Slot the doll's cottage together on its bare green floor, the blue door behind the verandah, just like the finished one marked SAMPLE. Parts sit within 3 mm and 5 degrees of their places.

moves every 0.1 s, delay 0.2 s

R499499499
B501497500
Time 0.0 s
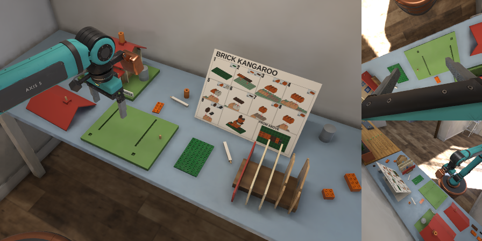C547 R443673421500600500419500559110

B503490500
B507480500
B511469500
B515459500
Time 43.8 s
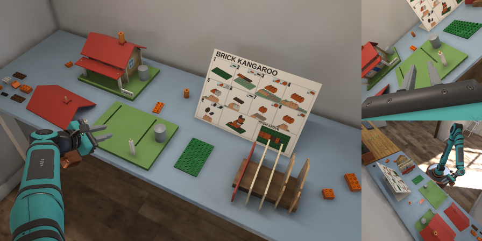C547 R439703423563548561552532421028

R562486480511538525500
R561487481512538523500
R559488482513538522500
R558489483513538522500
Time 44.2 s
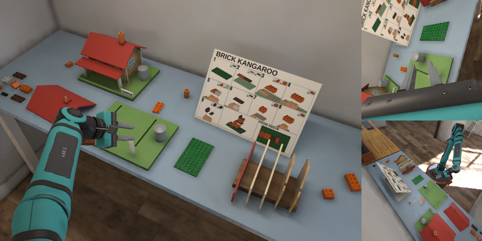C547 R462699416566565538499551414028

R557489483513539522500
R555490484512539522500
R554490484512539521500
R552490485511539521500
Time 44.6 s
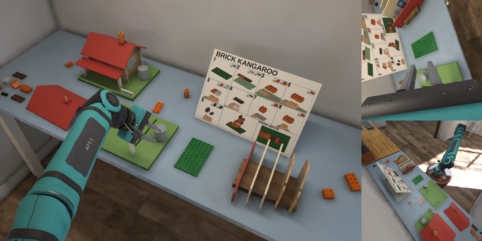C547 R483695410558579519447555435028

R551491485510539522500
R550491486509539523500
R550491486507539523500
R553490486505538523500
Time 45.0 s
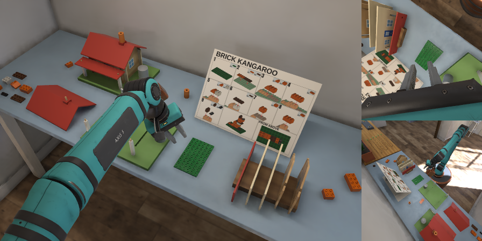C547 R501692405540591507412541477028

R557490485503535522500
R563488484502529519500
R568488483501521514500
R572488482500513508500
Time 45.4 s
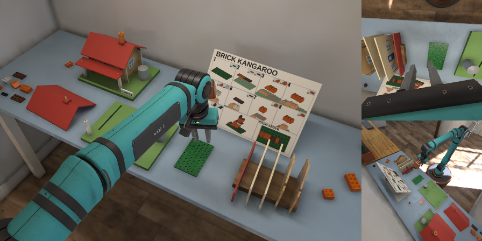C547 R520688400513599501404513524028

R575489482
R576489482
R576490483
R573493483
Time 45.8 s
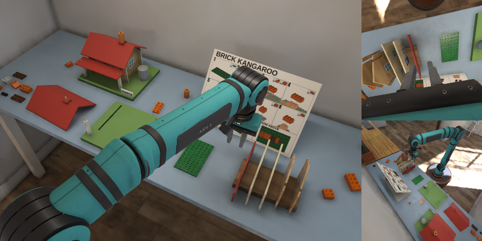C547 R545684395499600501410499544028

R568496484
R560500486
R550503489
R536510492
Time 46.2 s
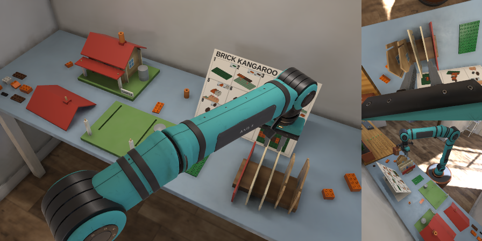C547 R572682389499600501410499544028

R522514495
R510515497
R503511499
R499506500
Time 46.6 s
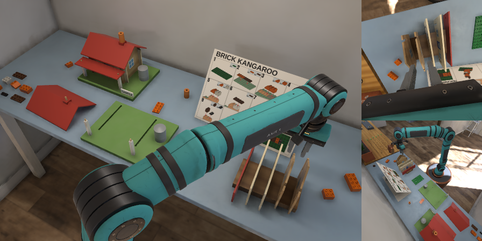C547 R587685386500600501410499544028

hold
hold
hold
hold
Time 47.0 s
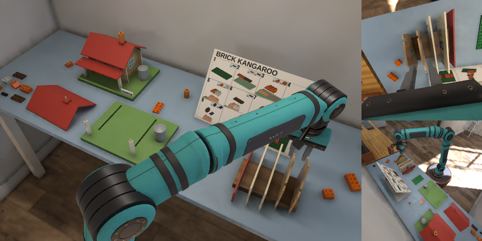C547 R588688386500600501410500543028

hold
R498498500
R497498501
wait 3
R499504500
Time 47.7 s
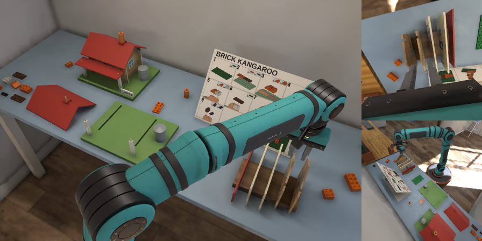C547 R588688386500600501410500543028

R499512500
R499524500
R499532501
R498534500
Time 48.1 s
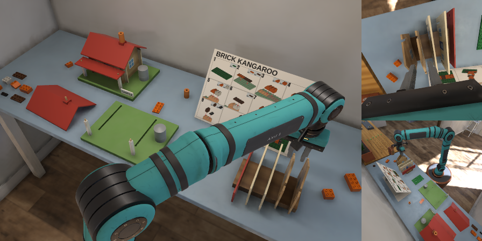C547 R588691386500600501410500543028

R498531500
R498523500
R499514500
R499506500
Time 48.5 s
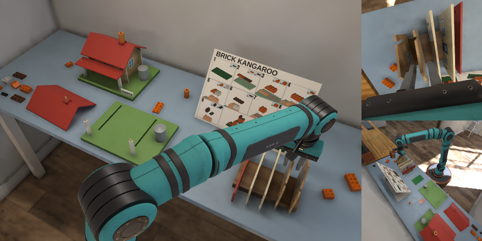C547 R588703386500600500410500543028

hold
hold
R499499500500500500472
hold
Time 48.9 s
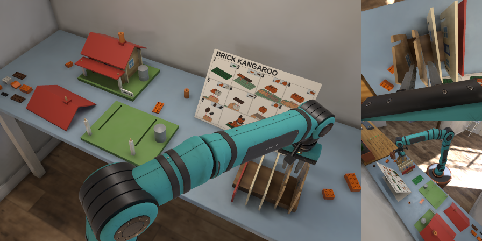C547 R588706386500600500410500543028

hold
hold
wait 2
R499492500
R499484500
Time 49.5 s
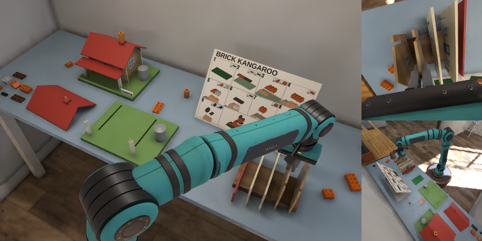C547 R588706386500600500410500543005

R499468500
R498453500
R495437503
R490427507
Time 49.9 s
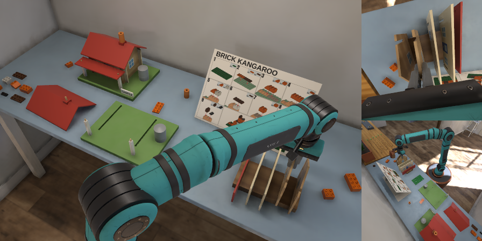C547 R588699386500600500410500543005

R482425515
R473429522
R461441533
R452453541
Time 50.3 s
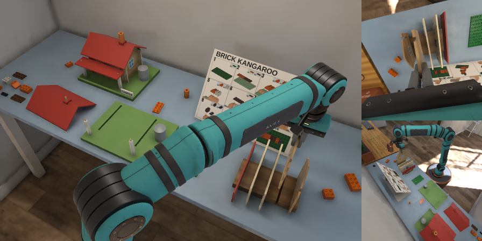C547 R584674389500600500410500543005

R444469549
R441481552
R438492552500501501500
R436497551
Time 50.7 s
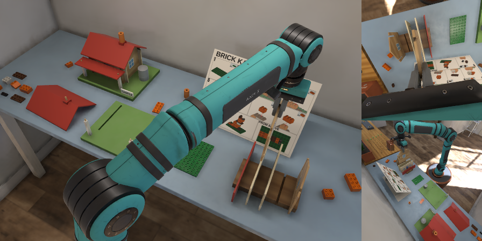C547 R567659404501600500410501543005

R434499548
R431499545501501500500
R429499541
R427499538
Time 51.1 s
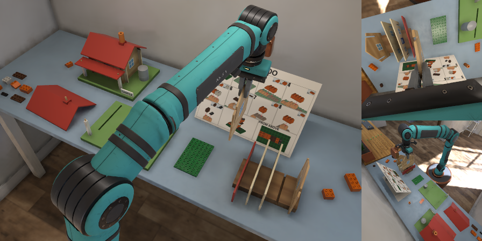C547 R544658422500600500410500544005

R426500534
R424500531
R422500526
R421501522
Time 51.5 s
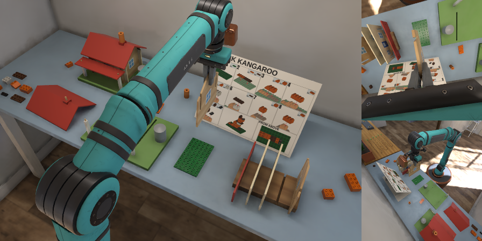C547 R518658436501600500411501545005

R422507519501501501500
R424515518
R429529517500501501500
R436542515
